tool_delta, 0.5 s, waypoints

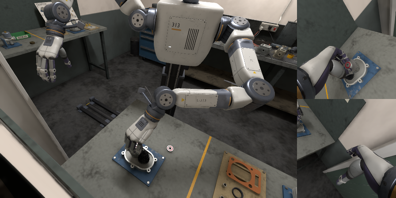R -347 336 525, 0 100 0, -18 0 -98, 96, tips 15 -12 123, 21 106 124, 4 106 125, -13 107 122, -28 104 102. L -16 504 303, -1 100 -4, 76 3 64, 24, tips 15 -27 124, 22 -66 125, 4 -66 125, -12 -61 122, -27 -63 109. Base. Camera 607, 4 66 75, 100 -7 0

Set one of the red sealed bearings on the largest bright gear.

R500500500 L500500508500500500486t501491498i500505499m500503499r500500500 B500500499
